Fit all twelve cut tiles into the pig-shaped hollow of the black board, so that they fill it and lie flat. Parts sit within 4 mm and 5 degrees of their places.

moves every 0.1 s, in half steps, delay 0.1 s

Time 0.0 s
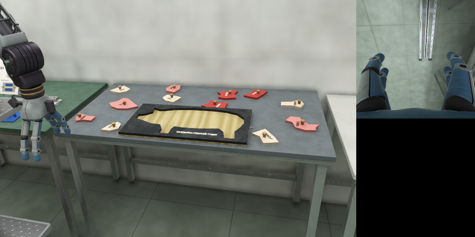C527 R397614448499600500526500597126t518426647i518574647m482574647r482426647e337493492

hold
R502504499
R506516498e509512499
R509532499e516524499
R509548499e520532498
R500554500e519534496
R499556498e518536495
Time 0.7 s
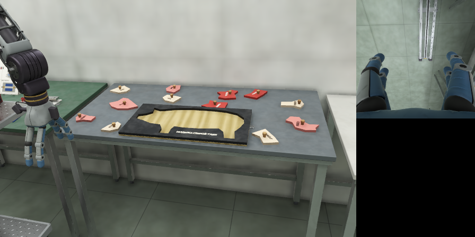C527 R398620448499600500526500597126t518426647i518574647m482574647r482426647e340498492

R500554500e515536497
R498546501e512534499
R497546502e510534500
R497546499e510534500
R497544499e510534500
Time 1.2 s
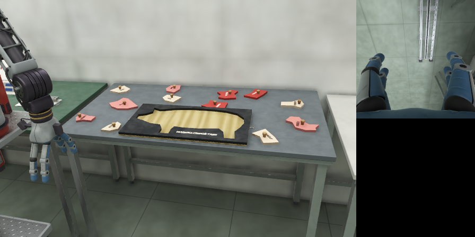C527 R398633448499600500526500597126t518426647i518574647m482574647r482426647e343506491

R496542501e507532500
R496538501e506532501
R494528502e499528506
hold
hold
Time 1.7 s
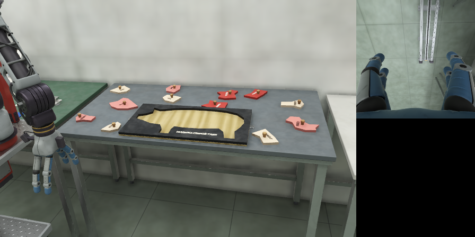C527 R397643448500600500526500597126t518426647i518574647m482574647r482426647e345515492

hold
hold
R500502500
hold
B500500505
B500500519
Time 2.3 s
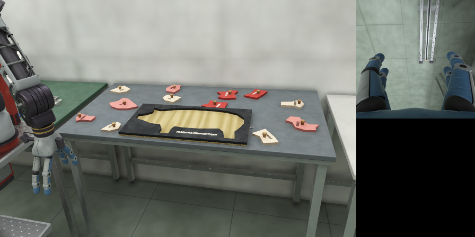C527 R397643448499600500526500597126t518426647i518574647m482574647r482426647e345515492

B500500537
B500500554
B500500565
B500500569
B500500566
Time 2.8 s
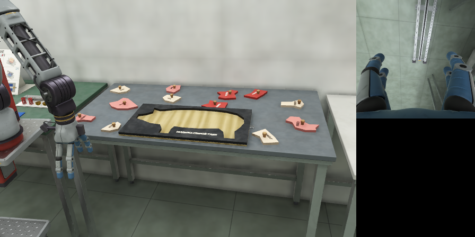C527 R408643470499600500513500599126t518426647i518574647m482574647r482426647e350515506

B500500557
B500500542
B500500523
hold
hold
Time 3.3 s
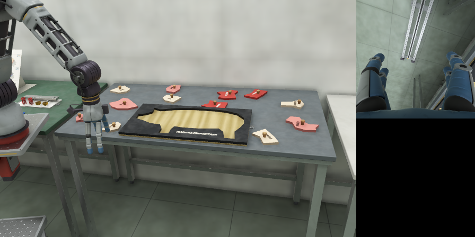C527 R418643500499600500495500600126t518426647i518574647m482574647r482426647e355515526

hold
hold
hold
R497500509500498500500t500502500i500498500m500498500r500502500
R490500524500494500500t500505500i500495500m500495500r500505500
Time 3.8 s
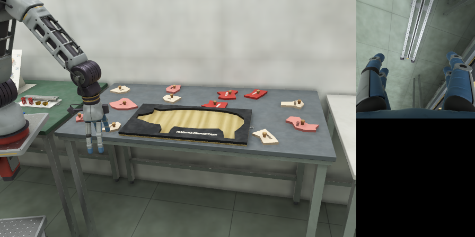C527 R418643500499600500495500600126t518426647i518574647m482574647r482426647e355515526

R477500555500484500500t500508500i500492500m500492500r500508500
R463500587500476500500t500510500i500490500m500490500r500510500
R452500613500470500500t500510500i500490500m500490500r500510500
R446500622500468500500t500508500i500490500m500490500r500510500
R444502626500466500500t500506500i500489500m500489500r500511500
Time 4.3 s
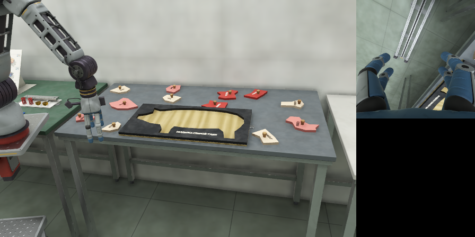C527 R410643519499600500478500597104t518440647i518560647m482560647r482440647e349511534

R445500628500464500500t500505500i500489500m500489500r500511500
R445500628503464501500t500506500i500489500m500489500r500511500
R442500627503466501500t500507500i500489500m500489500r500511500
R442502627503466501500t500508500i500489500m500489500r500511500
R443500629501464502500t500508500i500489500m500489500r500511500
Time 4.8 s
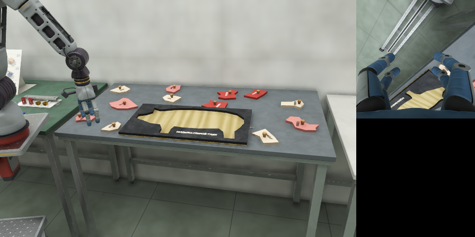C527 R396643551500600499450501586077t518450647i518543647m482543647r482457647e338506546

R444500626501464502500t500508500i500489500m500489500r500511500
R442500627503466501500t500508500i500489500m500489500r500512500
R442500627503466501500t500509500i500488500m500488500r500512500
R443502629503466501500t500510500i500494500m500494500r500506500
R442512627501464502500t500510500i500494500m500494500r500505500
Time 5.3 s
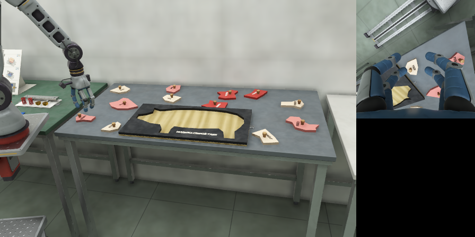C527 R381643582500600499426501567047t518463647i518527647m482527647r482474647e331505556

R442522627503464501500t500510500
R442542627503464501500t500506500
R442560627503466501500t500506500
R442576627501466502500t500504499i500494498m500494498r500506498
R443578622501468502500i500500499m500500499r500501500
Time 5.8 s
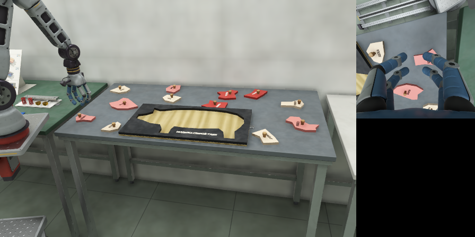C527 R367653614501600499409501542031t518476647i518523647m482523647r482477647e333509573

R454572602501472502500t500501500i500501500m500501500
R466558574503480501500
R483538543503488501500r500499500
R494520519
hold
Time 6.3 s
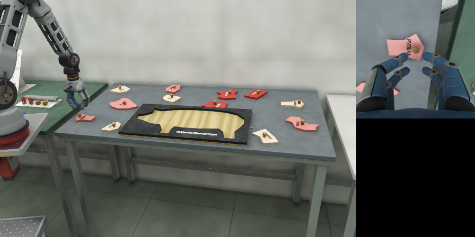C527 R358667633500600499403500524029t518478647i518522647m482522647r482478647e336519596

hold
R500500500
hold
hold
R499512496
R500522493t500502500i500498500m500498500r500502500
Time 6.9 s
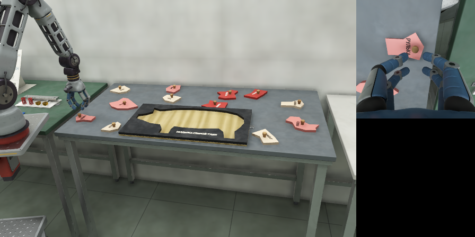C527 R357668633500600500403500524029t518478647i518522647m482522647r482478647e337520596

R500534493t500505500i500495500m500495500r500505500
R499536496t500505500i500495500m500495500r500505500
R499532498t500505500i500495500m500495500r500505500
R500520500t500505500i500495500m500495500r500505500
Rt500505500i500495500m500495500r500505500
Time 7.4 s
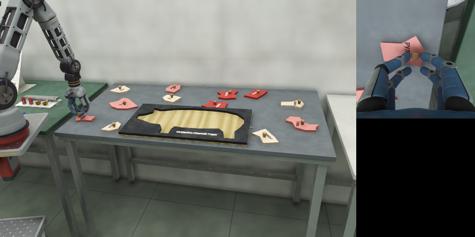C527 R357675632500600500403500524017t518484647i518517647m482517647r482483647e340524601

Rt500501500i500499500m500495500r500505500
R500500500m500495500r500505500
Rm500495500r500505500
Rm500495500r500506500
Rm500495500r500506500
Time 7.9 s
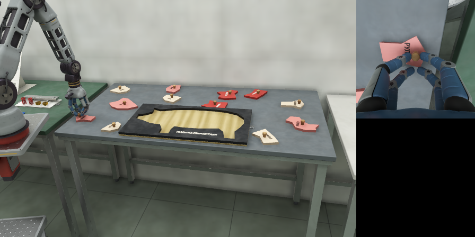C527 R357676632500600500403500524016t518485647i518516647m482510647r482491647e340524602

Rt500505498i500493498m500495498r500505498
Rt500514494i500481492m500484491r500516491
Rt500521490i500471485m500474483r500526483
Rt500523488i500468482m500471481r500528481
Rm500472482
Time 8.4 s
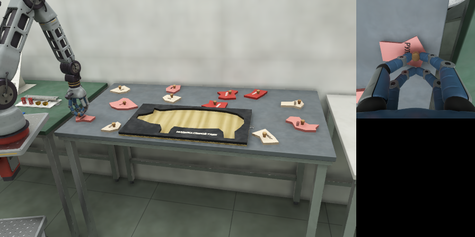C527 R357676632500600500403500524012t518487646i518515646m482505645r482495646e340525602

Rt500522489
hold
R500496500
R500486500
R504466499500502500500
R514444495500504500500
R540440487500514500500
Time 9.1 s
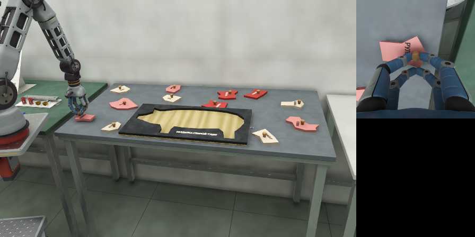C527 R358673632500600500403500524011t518487646i518514646m482505645r482495645e339523600

R573452476500524500500
R604474465500536500500
R623488459500542500500
R629498455500544500500
R632500455500544500500
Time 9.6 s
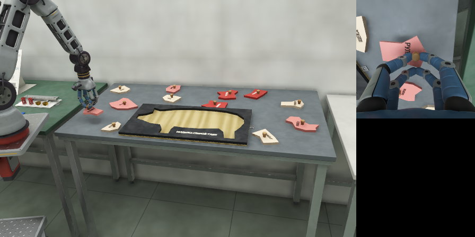C527 R377663625500600501411500546011t518487646i518514646m482505645r482495645e345519589

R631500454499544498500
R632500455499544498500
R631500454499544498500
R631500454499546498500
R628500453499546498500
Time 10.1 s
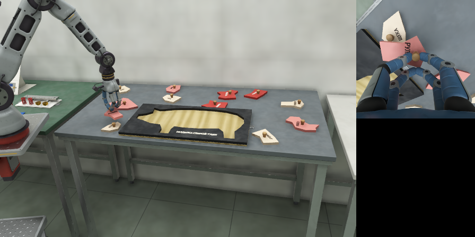C527 R410663614500600501435499576011t518487646i518514646m482505645r482495645e362525582

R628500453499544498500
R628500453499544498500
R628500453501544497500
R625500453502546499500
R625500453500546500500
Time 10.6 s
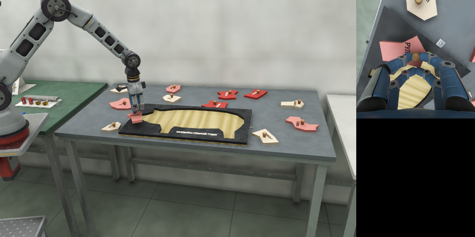C527 R439663603500600500465500594011t518487646i518514646m482505645r482495645e379535575

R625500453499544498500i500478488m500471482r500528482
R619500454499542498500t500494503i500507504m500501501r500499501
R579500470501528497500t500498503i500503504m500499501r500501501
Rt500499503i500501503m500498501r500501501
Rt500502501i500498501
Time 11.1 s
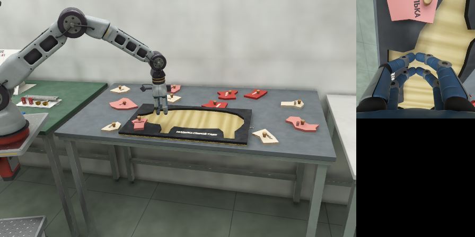C527 R471664591500600500504500600000t518492645i518508645m482507646r482494647e393550569

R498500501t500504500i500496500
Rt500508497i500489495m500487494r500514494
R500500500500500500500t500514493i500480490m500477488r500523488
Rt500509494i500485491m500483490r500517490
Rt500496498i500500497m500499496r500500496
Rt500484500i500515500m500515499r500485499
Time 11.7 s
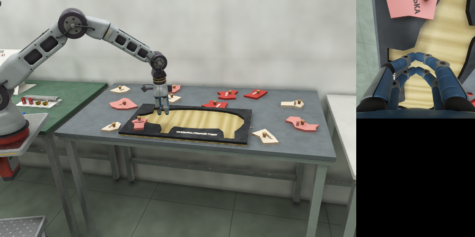C527 R471663591501600500505500600000t518495646i518506646m482505647r482495647e393550569

Rt500483501i500518502m500518501r500482501
Rr500485502
Rm500508501
Rt500499500
Ri500501500m500501500
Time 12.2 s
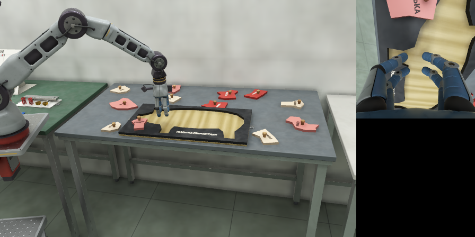C527 R471663591501600500505500600029t518477646i518522647m482522647r482478647e393550569

Rt500501500m500499500r500501500
Rm500499500
Ri500499500
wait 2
R492500503500498500500r500499500
R480500506500496500500
R454500515500492500500
R429500520500488500500
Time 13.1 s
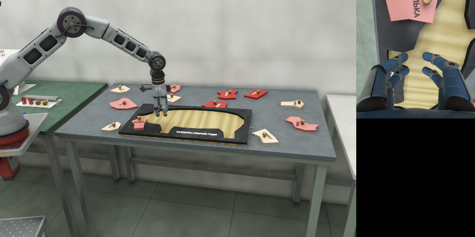C527 R469663592501600500503500600029t518478646i518522647m482522647r482477647e392549570

R407500528500484500500
R404500530499482503500
R416502526499484503500
R438504519501488502500
R464504511
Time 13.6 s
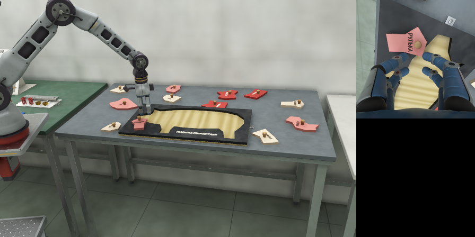C527 R447664598500600500490500599029t518478646i518522647m482522647r482477647e382538573

hold
R498500501498500501500
hold
hold
hold
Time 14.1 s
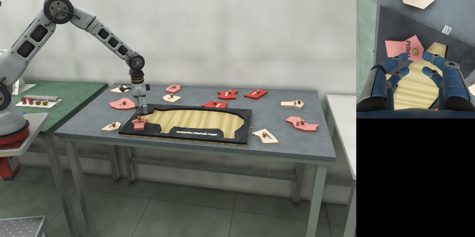C527 R444664599500600500488500599029t518478646i518522647m482522647r482477647e380536574

hold
R500510500
R502520499t500501500i500498500m500498500r500502500
R502530499t500504500i500495500m500495500r500505500
R500532500i500495500m500495500r500505500
R500528500t500504500i500495500m500495500r500505500
R500518500t500504500i500495500m500495500r500505500
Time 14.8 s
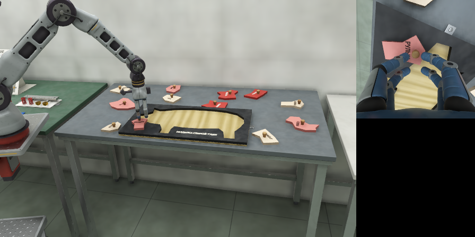C527 R444669599500600500488500599022t518481646i518518647m482519647r482481647e382539575

Rt500504500i500495500m500495500r500505500
Rt500504501i500494500m500495500r500505500
Rt500499501i500499500m500495500r500505500
Rt500499500i500500499m500495500r500506500
R500502500m500494500r500506500
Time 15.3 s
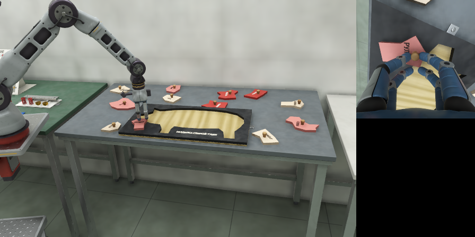C527 R444671599500600500488500599015t518484648i518515648m482512647r482488647e383540575

Rm500494500r500506500
Rt500506498i500493497m500495497r500506497
Rt500514494i500481492m500484491r500516491
Rt500522490i500471485m500474483r500526483
Rt500523489i500468483m500472482r500528482
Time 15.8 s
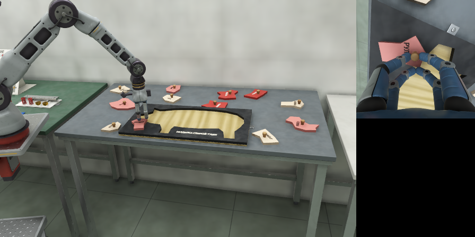C527 R444671599500600500488500599013t518485646i518514646m482506646r482494646e383540575

hold
hold
R509490496500502500500
R526480492500506500500
R562464481502514499500
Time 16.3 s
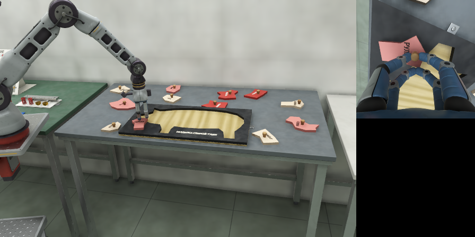C527 R445671599500600500488500599011t518486646i518513646m482505645r482495645e383540575

R596458470502522499500
R624466461500528500500
R630484459500530500500
R613500463499526498500
R583508472501518497500
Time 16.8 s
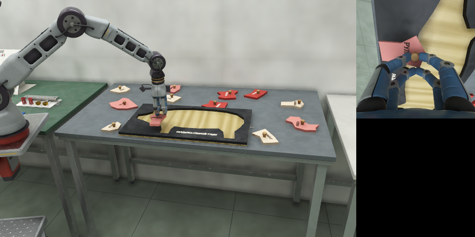C527 R472663591500600500510500600011t518486646i518513646m482505645r482495645e392549570

R546520485499510498500
R520528494
R504524499
R500516500
R500508500
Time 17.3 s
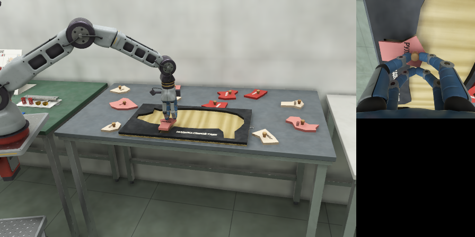C527 R480668588500600500516500599011t518486646i518513646m482505645r482495645e399559568

hold
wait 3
R499500503
R499500506
R499504506
R499508503
